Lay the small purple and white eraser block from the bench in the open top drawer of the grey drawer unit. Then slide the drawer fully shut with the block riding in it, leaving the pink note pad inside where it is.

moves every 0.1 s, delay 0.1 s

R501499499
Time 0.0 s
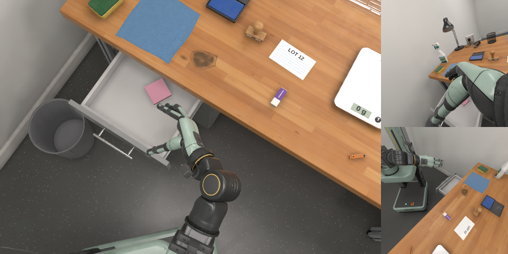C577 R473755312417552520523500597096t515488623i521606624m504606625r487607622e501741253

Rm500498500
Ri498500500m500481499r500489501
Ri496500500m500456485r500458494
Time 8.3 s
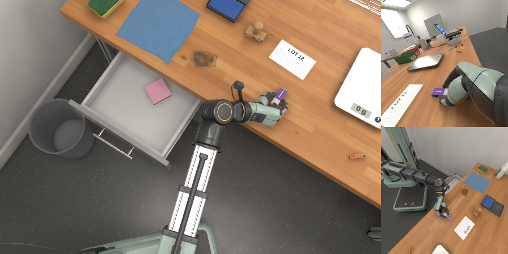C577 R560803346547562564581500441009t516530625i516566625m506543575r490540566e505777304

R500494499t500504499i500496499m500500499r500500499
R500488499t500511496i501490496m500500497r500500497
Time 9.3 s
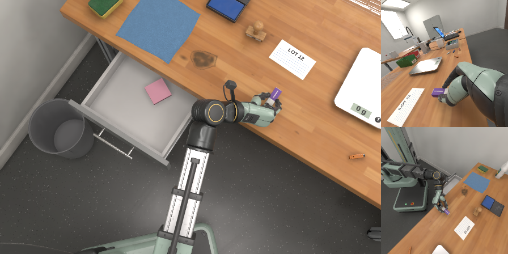C577 R553793343547561564580500440006t515533624i515564625m506544568r490541560e500769301

hold
Rm500500497r500501498
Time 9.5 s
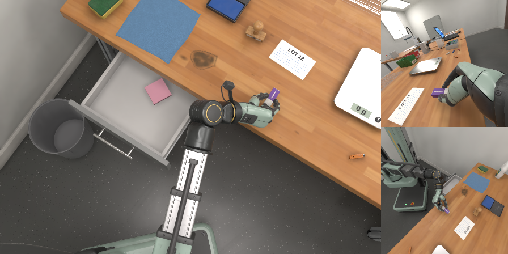C577 R552792342547561564580500440006t515533624i516564626m506544567r490541558e499768301

hold
R500499499
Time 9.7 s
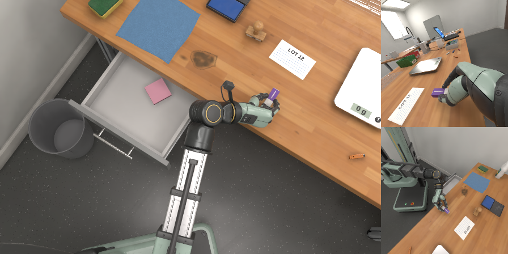C577 R552792342547561564580500440006t515533624i516564626m507544565r490542557e499768301

R493497495m500501498r500501499
R483495491501501500500
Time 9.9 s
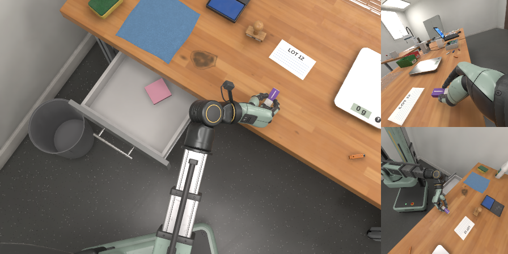C577 R552792342547561564580500440006t515533624i516564626m507544564r490542556e499768301

R468493485
R455493480502502501500
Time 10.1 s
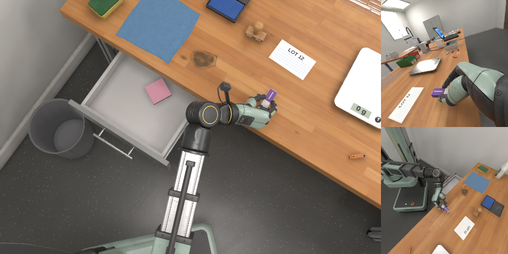C577 R549792341547561564580501440007t515533624i516564626m507545562r490543556e497768299

R444494477
R438496475501502501500
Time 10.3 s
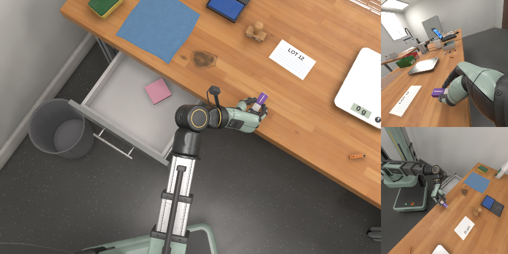C577 R540790338548560564580502439007t515533624i516564626m507545562r490543556e491767297

R435500477501502501500
R433506480501502502500
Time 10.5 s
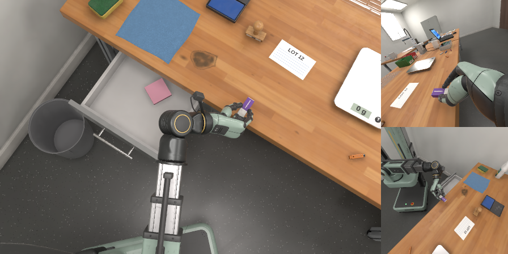C577 R530790333548560564579502438007t515533624i516564626m507545562r490543556e482767293

R434513486500502502500
R435519492500502502500
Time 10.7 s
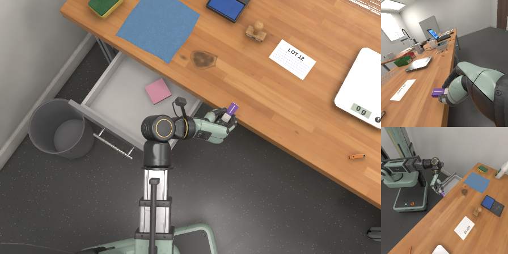C577 R518791330548560564578503438007t515533624i516564626m507545562r490543556e473767289

R438527500499502503500
R442535507499502504500
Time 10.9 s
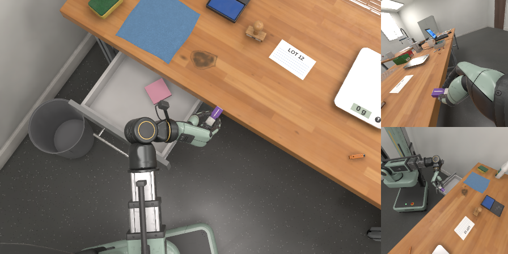C577 R507794329549560563577504436007t515533624i516564626m507545562r490543556e464769288

R448542515498502504500
R454546521497502504500
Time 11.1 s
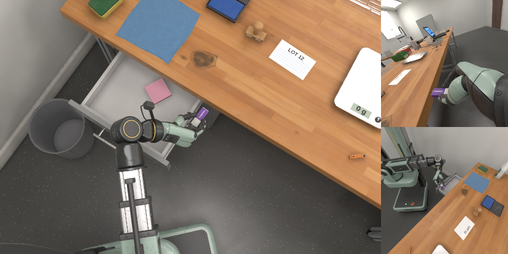C577 R495803331549562562576505435007t515533624i516564626m507545562r490543556e452776291

R460549526497501504500
R465551529497501505500t503516495
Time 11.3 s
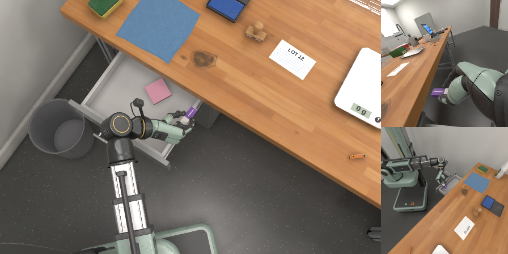C577 R489809334548563560575505434007t515533624i516564626m507545562r490543556e449779294

R469553530496500505500
R472552530496500504500
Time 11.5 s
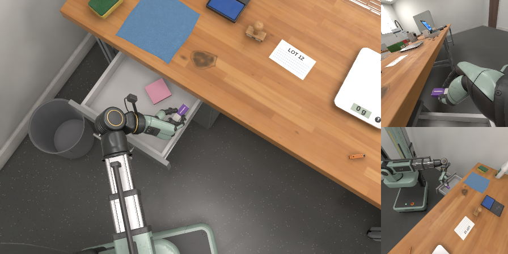C577 R483818339547565559575506434007t515533624i516564626m507545562r490543556e444785300

R475549527496499504500
R479542524497499503500
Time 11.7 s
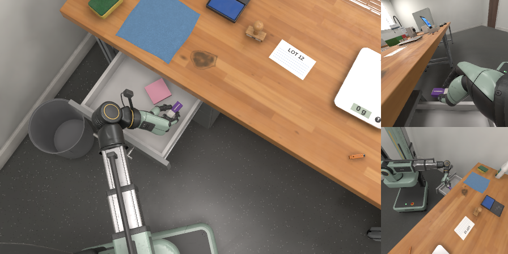C577 R478827344546568557575505434007t516532624i516564625m507545562r490543556e440791306

R486532517497499503500
R491522511
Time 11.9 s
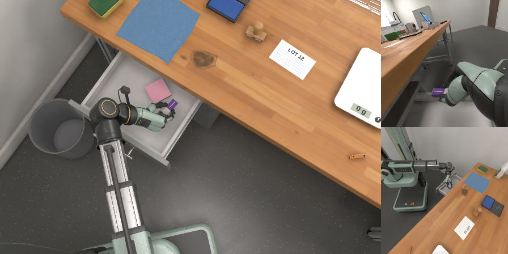C577 R475835348545569557575506434007t516532624i516564625m507545562r490543556e437797311

R495512505
R498505502
